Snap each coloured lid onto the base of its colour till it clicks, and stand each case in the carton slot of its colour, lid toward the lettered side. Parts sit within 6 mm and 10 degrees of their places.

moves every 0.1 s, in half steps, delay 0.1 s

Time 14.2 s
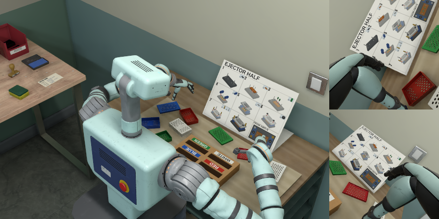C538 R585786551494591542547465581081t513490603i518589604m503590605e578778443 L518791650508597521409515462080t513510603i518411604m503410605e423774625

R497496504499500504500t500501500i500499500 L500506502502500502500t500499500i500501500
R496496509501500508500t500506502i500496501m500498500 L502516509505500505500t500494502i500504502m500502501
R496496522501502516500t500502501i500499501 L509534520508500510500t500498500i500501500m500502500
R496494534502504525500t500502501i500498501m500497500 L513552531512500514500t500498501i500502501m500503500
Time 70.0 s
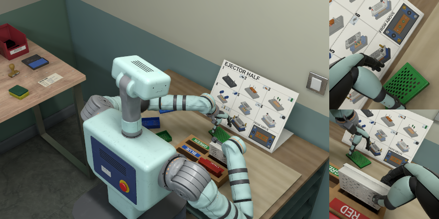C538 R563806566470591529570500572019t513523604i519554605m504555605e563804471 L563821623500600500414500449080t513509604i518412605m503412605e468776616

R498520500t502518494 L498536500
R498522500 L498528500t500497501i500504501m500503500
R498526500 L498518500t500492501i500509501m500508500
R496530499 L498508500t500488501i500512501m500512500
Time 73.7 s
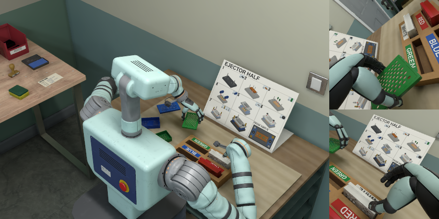C538 R562799564469588535554486583045t513510604i518568605m503568605e565802464 L526805620501600501404500528061t513498605i517424606m503424605e431765629

R498458487522470492500e506492479 L440510495500538502500
R498458487522470492500 L442512495500538500500
R498458487522472492500 L442512495500538502500
R498458487520472491500 L442510495500538502500
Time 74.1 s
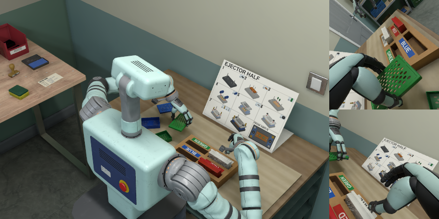C538 R562790562466584542533468589046t513510604i518569605m503568605e567799459 L513807619501600501416500554061t513498605i517424606m503424605e422764629

R498458487520472489500 L442512493500536500500
R498458487522472490500 L440514495500536500500
R498460489522472492500e504496503 L440512495500538502500
R498462489520474491500e504498509 L446510494500534502500
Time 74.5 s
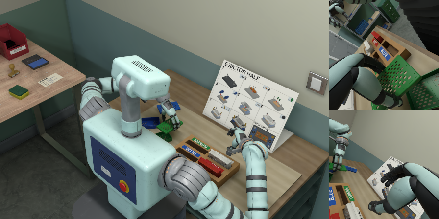C538 R562781559463579548511453587046t513510604i518569605m503568605e569796456 L500810618501600501434500575061t513498605i517424606m503424605e415764627

R498466489518476493500e506496509 L454508496498530502500
R499474492511482494500e504496509 L466506496498522502500
R499484496507490497500e502498509 L478504496500514500500
R498492498504496499500 L488500498
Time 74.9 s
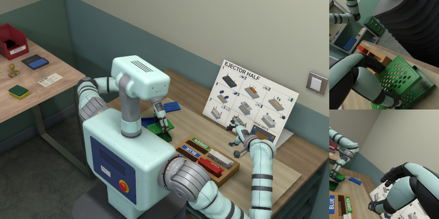C538 R561774558458576551493442581046t513510604i518569605m503568605e570795458 L490812618500600500453500588061t513498605i517424606m503424605e411763626

R498496498
L498496498500500502500
hold
hold
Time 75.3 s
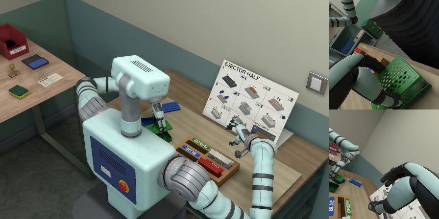C538 R561773558458575551491440580046t513510604i518569605m503568605e570796458 L489813617500600500455500590061t513498605i517424606m503424605e410763626

hold
hold
R499498496 Lt501479499i501513500m499506499
hold
hold
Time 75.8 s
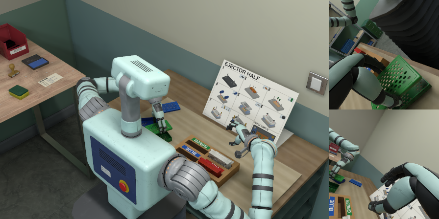C538 R561774557458575551492441580046t513510604i518569605m503568605e570796458 L489813617500600500455500590061t513498605i518424606m503424605e411763626

L498510498502500498500
L499522496t502469497i499520499m500510499
L499534494500498498500t503461493i499525497m500513498
L501544496t503460493i499526497
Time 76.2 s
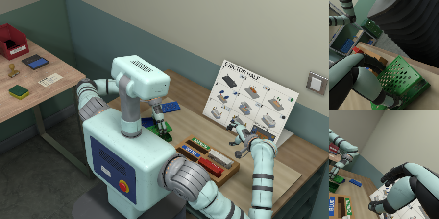C538 R561774557458575551492441580046t513510604i518569605m503568605e570796458 L489816617501600501455500589061t513498605i518424606m503424605e410764626

L500540498500500498500t503460492m500514498
L499532496500500498500
L498520498
L498512498
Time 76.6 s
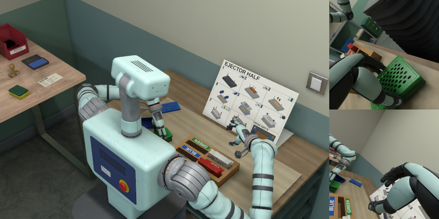C538 R561774557458575551492441580046t513510604i518569605m503568605e570796458 L489825617502600500455501589060t513497605i518424606m503424605e411770624

L498508498
L500504498
hold
hold
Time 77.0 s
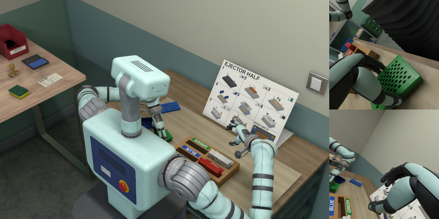C538 R561774557458575551492441580046t513510604i518569605m503568605e570796458 L489827617502600500455501589060t513497605i518424606m503424605e411771623

hold
L498502500
L498508500
L498512498
L498514498
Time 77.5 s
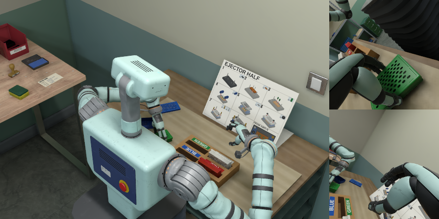C538 R561774557458575551492440580046t513510604i518569605m503568605e570796458 L489828617502600500455501589060t513497605i518424606m503424605e411772623

hold
L498512500
hold
L498512500
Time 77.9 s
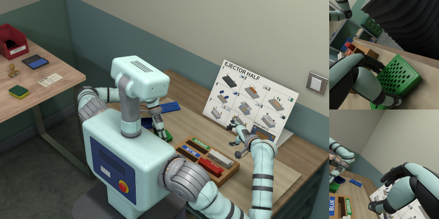C538 R561774557458575551492440580046t513510604i518569605m503568605e570796458 L489828617502600500455501589060t513498605i518425606m502424605e411772623

hold
hold
hold
R496496501500496500500 L498502500t501465495i499522498m501511499
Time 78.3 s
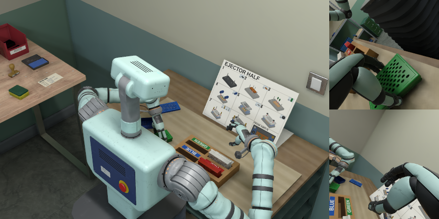C538 R561774557458575551492440580046t513510604i518569605m503568605e570796458 L489829617502600500455501589060t513498605i518425606m502424605e411772623

R489492504502492500500 L498490498t501469496i499520498m501510499
R480488507506486501500 L498470498t501472497i499518499m501509499
R472484507510478502500 L501446494498500498500t501474498i499516499m501508499
R466480508512472500500 L509434483494500497500t500476498
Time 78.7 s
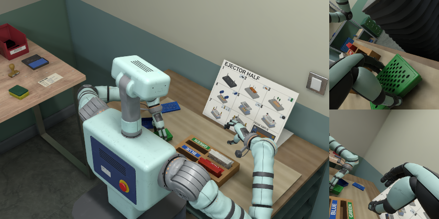C538 R559772559453573550485438577046t513510604i518569605m503568605e571796460 L490825617502600500455501589061t513498605i518424606m503424605e411771624

R464478510514470501500 L520430469489502494500t500477499i499515500
R468478508514472503500 L535434456481502490500t500478499m501507500
R472482509510476502500 L545438443476502487500t501478499i499514500
R480488507508484501500 L552442438472502485500t501478499
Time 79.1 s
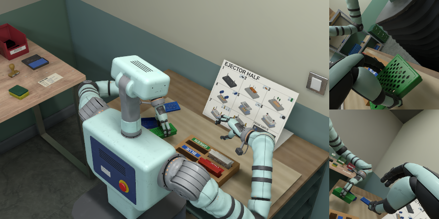C538 R551768561442568545471431566046t513510604i518569605m503568605e571796468 L496810609508599490456512589061t512498605i518425606m504424605e412766626

R487492502504490501500 L553442434473504483500
R492494499 L553442432473504483500t501479499
L553442432473502483500
R498498498502500500500 L553444432473502483500t502479499m500507499
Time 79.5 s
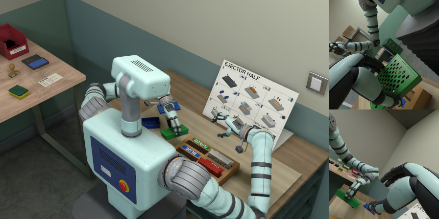C538 R548767562439567543467429562046t513510604i518569605m503568605e572796472 L508798594519593470461536585061t513498605i518424606m504424605e420770626

L553444432472502485500
L553444432472502485500
L553446434473502483500
L548450440475502483500
